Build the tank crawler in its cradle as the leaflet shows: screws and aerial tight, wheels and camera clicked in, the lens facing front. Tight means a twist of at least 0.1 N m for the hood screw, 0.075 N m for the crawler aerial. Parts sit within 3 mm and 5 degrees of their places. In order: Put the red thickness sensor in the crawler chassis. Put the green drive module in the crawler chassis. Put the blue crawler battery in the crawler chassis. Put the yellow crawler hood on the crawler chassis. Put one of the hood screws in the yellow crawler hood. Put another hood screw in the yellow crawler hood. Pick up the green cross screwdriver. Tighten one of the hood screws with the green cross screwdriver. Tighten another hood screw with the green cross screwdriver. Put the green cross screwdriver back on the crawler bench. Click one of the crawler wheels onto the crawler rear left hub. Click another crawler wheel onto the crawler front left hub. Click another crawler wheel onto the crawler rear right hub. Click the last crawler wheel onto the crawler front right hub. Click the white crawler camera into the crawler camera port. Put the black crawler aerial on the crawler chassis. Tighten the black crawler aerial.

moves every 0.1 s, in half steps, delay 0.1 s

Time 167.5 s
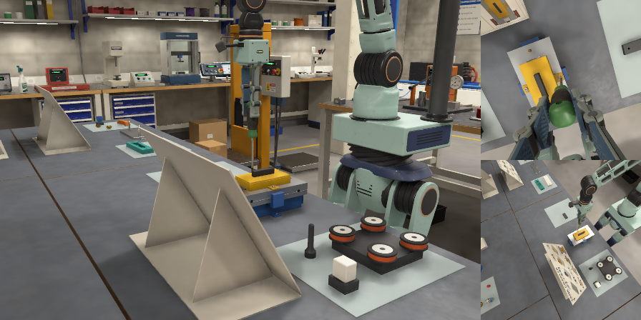C514 R507540546500600500444499583031e581428565

R505500496500394500500
R504500498499394498500
R506498498499394498500
R506498498500392500500
R506500500500396500500
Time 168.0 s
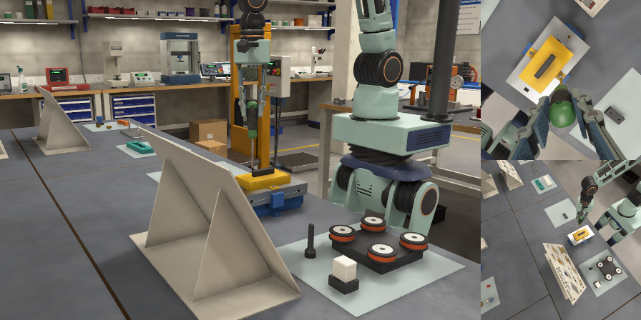C514 R508540545500600500400500495031e582427566

R505500502500412500500
R503500501498432501500
R502498499498462501500
hold
hold
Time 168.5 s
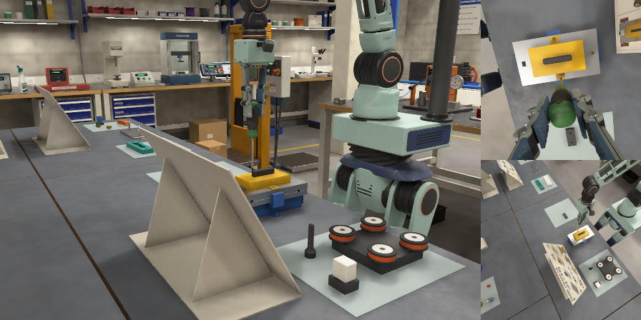C514 R509540545500600499422499438031e582427568

hold
R502506499502500499500
R504512498
R502514499
R500512500500504500500
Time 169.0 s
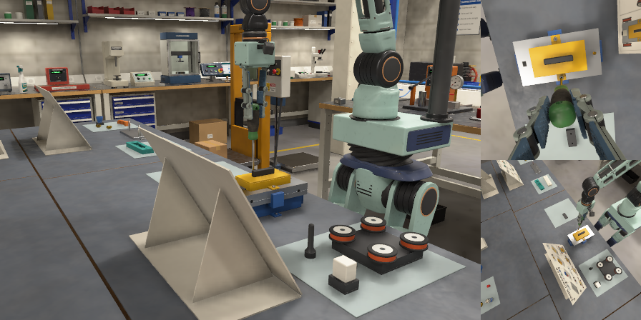C514 R510542545500600500422500438031e582427567

R498506501500528500500
R497504499500556500500
R496504500500584500500
R496506500500604500500
R494506500500612500500e496502484
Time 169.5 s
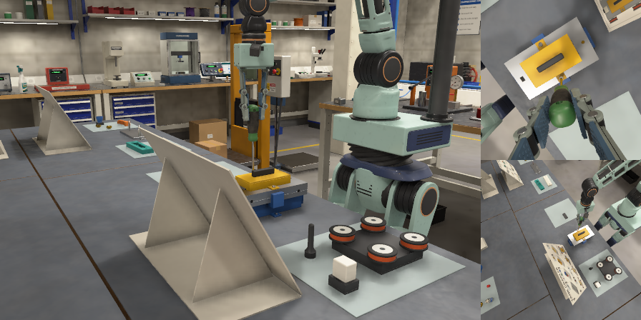C514 R509542545500600500402500483031e581427567

R494506502500612500500
R494506502502614499500
R495506504500614500500
R496506506500614500500
R499506507500614500500
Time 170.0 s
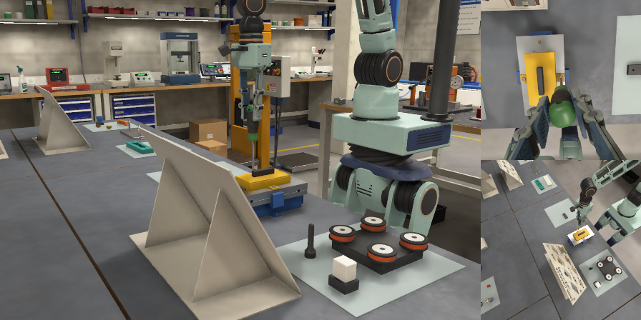C514 R507542545500600500438500578031e580428564

R500506506500614500500
R500506506500614500500
R502506506500614500500
R502506506500612500500
R504506505500614500500
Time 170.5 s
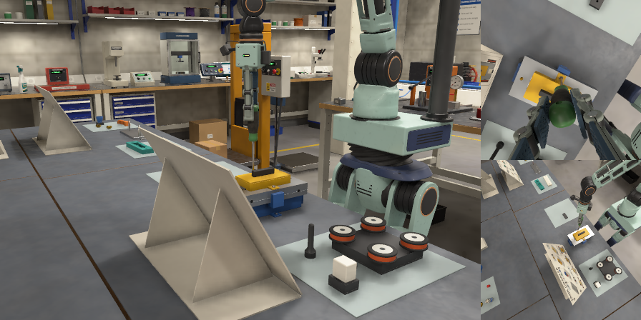C514 R507542547500600499538501592031e581428563

R505506502500614500500
R505506502500614500500
R507506501500612500500
R506506500500614500500e507502486
R506506498500610500500
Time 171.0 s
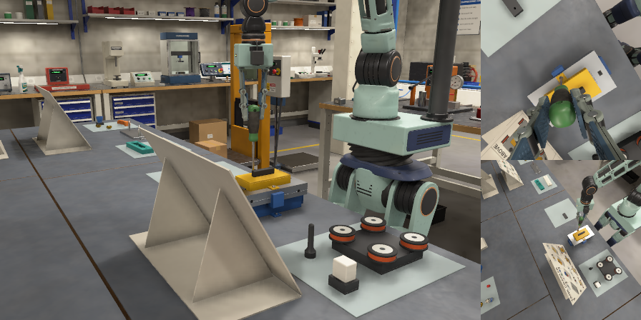C514 R509542548500600500599500511031e583428562

R506506498502594499500
R504506498500572500500
R502506499500542500500
R500504500
R500496500500504500500
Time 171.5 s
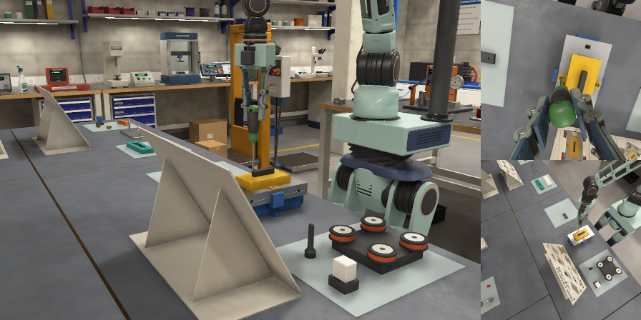C514 R510542547500600500585500448031e584428559

R500488500500498500500
R498488501500472500500
R496494502500442500500
R496500502500418500500
R494500502500398500500
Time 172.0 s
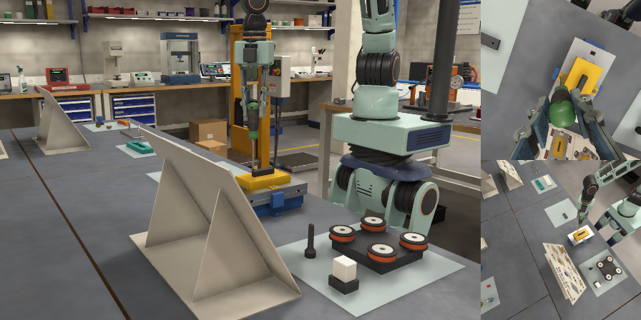C514 R509541548500600500597500475031e585427561

R494500500500390500500
R493500499500390500500
R495500498500390500500
R497498497500388500500
R496498495500390500500
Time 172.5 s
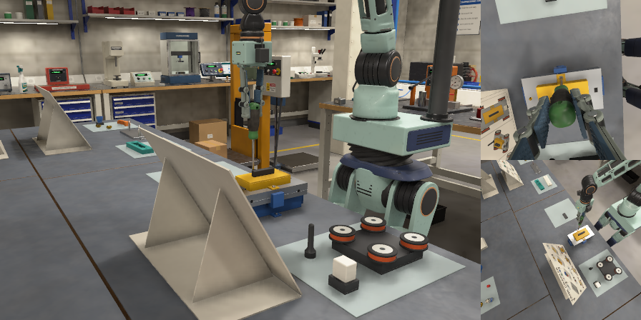C514 R508541547500600500570500571031e583428562

R496500495500390500500
R498500494499390498500
R500500494499388498500
R501500493500390500500
R501500493498388501500
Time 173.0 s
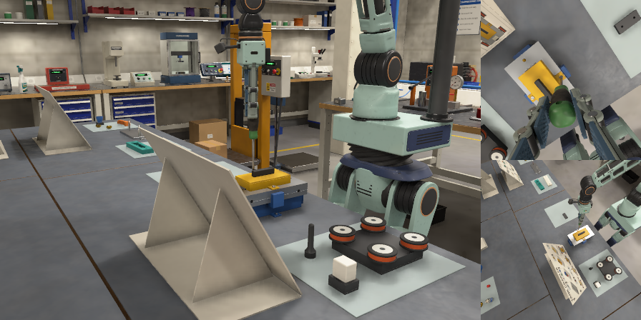C514 R507541546501600500472500596031e581428563

R504500494498390501500
R505500496500390500500
R506500498500388500500
R506500498500388500500
R506500498500388500500
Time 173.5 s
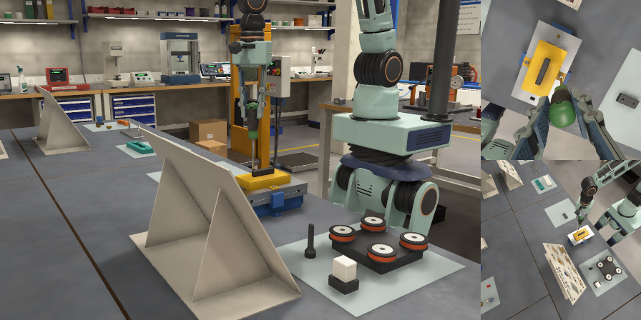C514 R508541545500600500403500522031e581427565

R506498500500388500500
R505498502500390500500
R505500502500392500500
R505500502500408500500
R503500503500430500500
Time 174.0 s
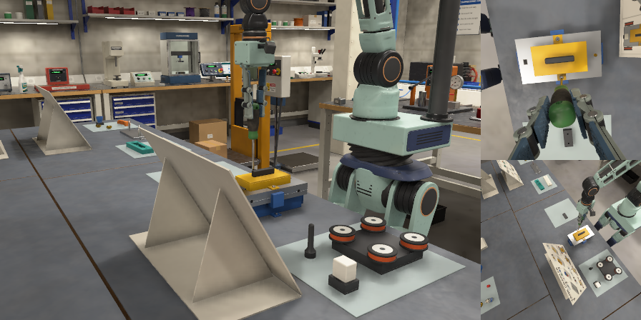C514 R510541545500600500431500427031e582427567

R503500501500460500500
hold
R500500500500498500500
hold
hold
R498506501
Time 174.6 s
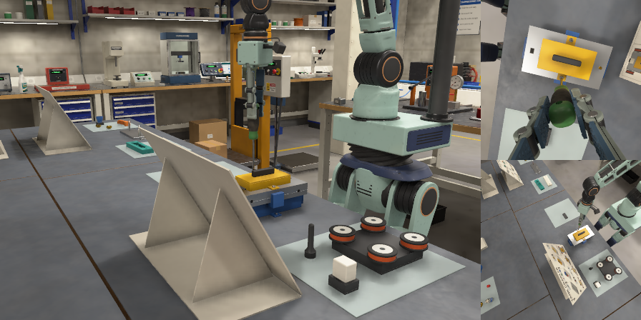C514 R510541545500600500452500412031e582427568

R496514502498506501500
R496510502498530501500
R497504499500556500500
R497502497500582500500
R497502497500602500500
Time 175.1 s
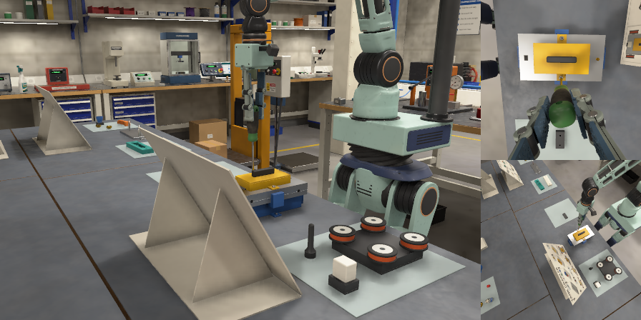C514 R509542545500600500428500431031e581427567

R495502498500610500500e500502485
R494502500500612500500
R494502500503612501500
R494502502501612502500
R495502504500612500500
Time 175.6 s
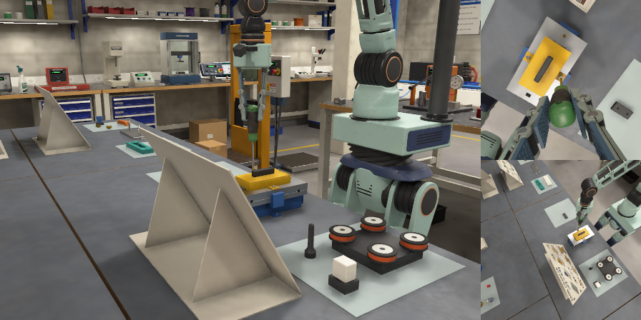C514 R508542545500600500404500529031e581428564

R495502504500610500500
R495502504502610499500
R498502505503612501500
R500502506501610502500
R501502508501610502500
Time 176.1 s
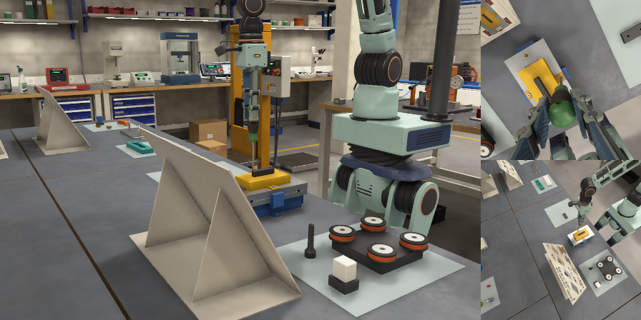C514 R507542546500600500479500598031e581428562

R500502506502612499500
R500502506502610499500
R504502505502612499500
R506502504503610501500
R505502502502610499500
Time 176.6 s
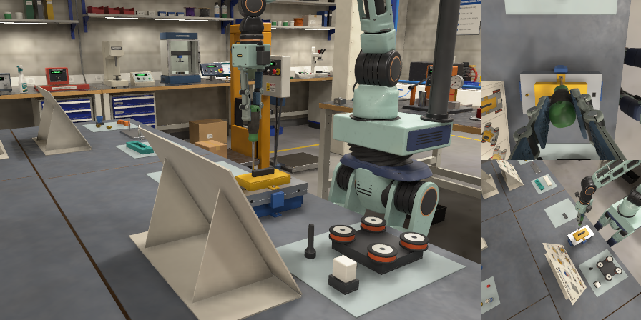C514 R508543547500600500575500566031e582428561

R505504502502612499500e506502484
R504502500502610499500
R506502498502606499500
R504502498502592499500
R504502498500572500500
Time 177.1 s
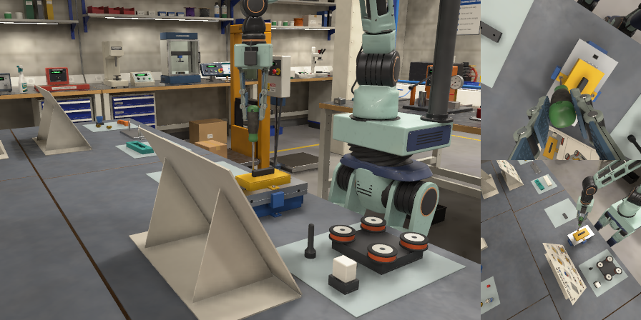C514 R509543547500600500595500469031e584428559

R502502499500540500500
hold
R500494500
R500486500502494499500
R498486501502470499500
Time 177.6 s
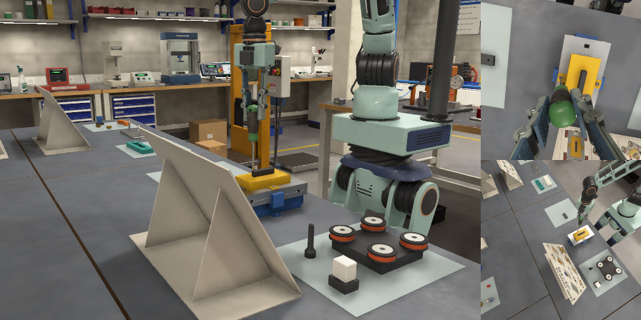C514 R510542548500600500585500447031e585428558

R498494501500442500500
R496500502498418501500
R494500502498398501500
R494500500500392500500
R495500498500390500500
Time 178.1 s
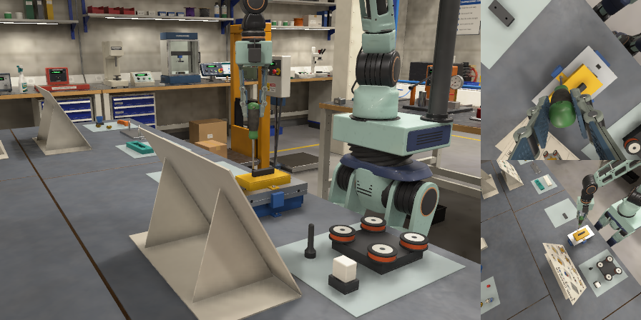C514 R509541548500600500599500515031e584428561

R495498498500390500500
R495498498500390500500
R497500497500388500500
R496500495500390500500
R498500494500390500500
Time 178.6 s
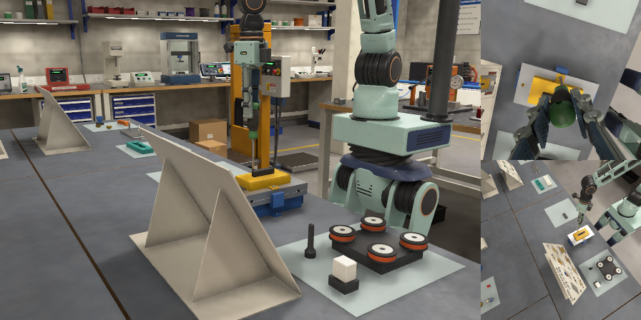C514 R507541547500600500535500594031e583428562

R500500494500390500500
R500500496500390500500
R502498495500390500500
R502500495499390498500
R505500496499390498500
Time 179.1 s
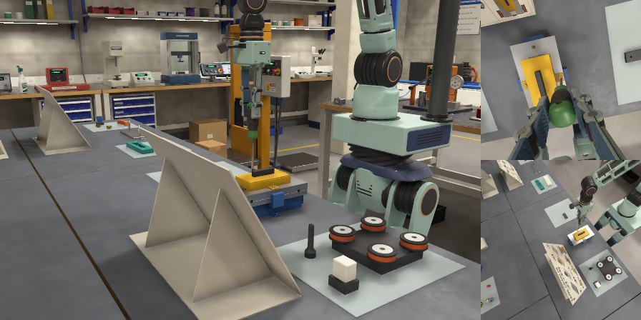C514 R507541545499600500435500576031e582428564

R505500496500388500500
R506500498500388500500
R506500500500390500500
R504500500500388500500
R504498500500390500500
